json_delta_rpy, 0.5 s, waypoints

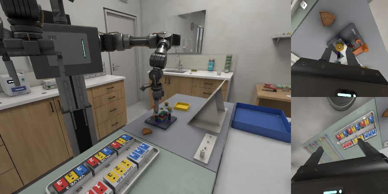R 460 -140 387, 0 0 -100, 0 100 0, 110. L 430 381 125, 0 0 -100, -82 58 0, 42. Camera 1003 -117 465, -76 55 -33, 60 80 -3

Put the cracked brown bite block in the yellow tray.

{"right": {"position": {"x": -0.1, "y": 0.1, "z": 0.0}}, "left": {"position": {"x": 2.2, "y": -39.0, "z": 0.0}, "rotation": {"roll": 0.2, "pitch": 0.4, "yaw": 9.7}, "grip": 0.72}}
